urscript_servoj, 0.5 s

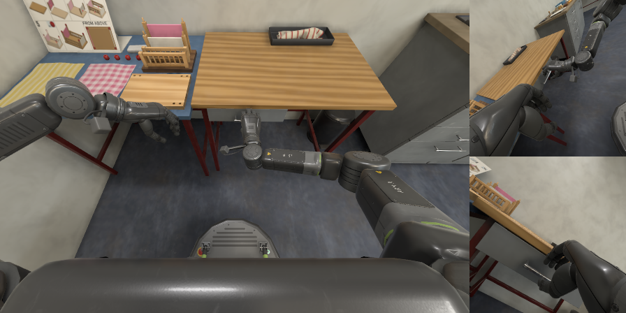R joints 59 24 -92 93 -34 -72 105, 592 -43 754, 72 3 -69, 69 -1 72, 31, tips 15 24 124, 21 69 125, 4 69 125, -12 70 122, -28 72 109. L joints 73 73 -68 120 98 -52 -6, 417 208 888, -8 -18 -98, -64 76 -9, 29, tips 15 -25 124, 20 -69 125, 4 -69 125, -13 -69 122, -27 -71 109. Torso joints 218. Base. Head 0 54. Camera 120 2 1287, 49 0 -87, 0 -100 0
servoj([1.0215, 0.4205, -1.6105, 1.6179, -0.5948, -1.2526, 1.8327]) # right
rq_move(174) # right
set_thumb([0.015, 0.024, 0.124]) # right
set_index([0.021, 0.069, 0.125]) # right
set_middle([0.004, 0.069, 0.125]) # right
set_ring([-0.012, 0.070, 0.122]) # right
set_little([-0.028, 0.072, 0.109]) # right
servoj([1.2707, 1.2763, -1.1808, 2.0931, 1.7110, -0.9063, -0.1109]) # left
rq_move(179) # left
set_thumb([0.015, -0.025, 0.124]) # left
set_index([0.020, -0.069, 0.125]) # left
set_middle([0.004, -0.069, 0.125]) # left
set_ring([-0.013, -0.069, 0.122]) # left
set_little([-0.027, -0.071, 0.109]) # left
set_torso([0.218])
set_base([0.000, 0.000, 0.0000])
set_head([-0.0002, 0.9487])

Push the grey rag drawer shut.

servoj([1.0265, 0.4710, -1.6277, 1.7392, -0.5867, -1.3200, 1.8044]) # right
rq_move(107) # right
set_thumb([0.015, 0.009, 0.124]) # right
set_index([0.021, 0.084, 0.125]) # right
set_middle([0.004, 0.084, 0.125]) # right
set_ring([-0.012, 0.083, 0.122]) # right
set_little([-0.028, 0.085, 0.109]) # right
servoj([1.2708, 1.2765, -1.1808, 2.0942, 1.7100, -0.9062, -0.1096]) # left
rq_move(116) # left
set_thumb([0.015, -0.011, 0.124]) # left
set_index([0.021, -0.082, 0.125]) # left
set_middle([0.004, -0.082, 0.125]) # left
set_ring([-0.013, -0.081, 0.122]) # left
set_little([-0.027, -0.085, 0.109]) # left
